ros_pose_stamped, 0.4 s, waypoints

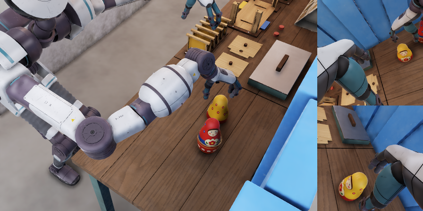R 813 225 170, -1 0 -100, 77 64 -1, 88, tips 21 4 154, 34 112 155, 9 111 155. L 614 426 341, 0 0 -100, -100 0 0, 119, tips 21 13 152, 30 -130 154, 6 -130 154. Camera 1009 -664 1135, -31 57 -77, 88 48 0
right_pose: {position: {x: 0.8128, y: 0.2248, z: 0.1702}, orientation: {x: -0.423, y: -0.906, z: 0.002, w: 0.003}}
right_gripper: {position: 0.0876}
right_thumb: {thumb_x: 0.0211, thumb_y: 0.0037, thumb_z: 0.1536}
right_index: {index_x: 0.0340, index_y: 0.1121, index_z: 0.1548}
right_middle: {middle_x: 0.0090, middle_y: 0.1113, middle_z: 0.1550}
left_pose: {position: {x: 0.6143, y: 0.4259, z: 0.3405}, orientation: {x: 0.707, y: -0.707, z: -0.001, w: 0.000}}
left_gripper: {position: 0.1190}
left_thumb: {thumb_x: 0.0214, thumb_y: 0.0135, thumb_z: 0.1519}
left_index: {index_x: 0.0300, index_y: -0.1296, index_z: 0.1536}
left_middle: {middle_x: 0.0058, middle_y: -0.1301, middle_z: 0.1545}

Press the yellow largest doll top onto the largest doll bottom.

right_pose: {position: {x: 0.8207, y: 0.2508, z: 0.1614}, orientation: {x: -0.423, y: -0.906, z: -0.001, w: 0.001}}
right_gripper: {position: 0.0880}
right_thumb: {thumb_x: 0.0212, thumb_y: 0.0032, thumb_z: 0.1536}
right_index: {index_x: 0.0339, index_y: 0.1123, index_z: 0.1548}
right_middle: {middle_x: 0.0090, middle_y: 0.1115, middle_z: 0.1550}
left_pose: {position: {x: 0.6145, y: 0.4256, z: 0.3409}, orientation: {x: 0.707, y: -0.707, z: 0.000, w: 0.000}}
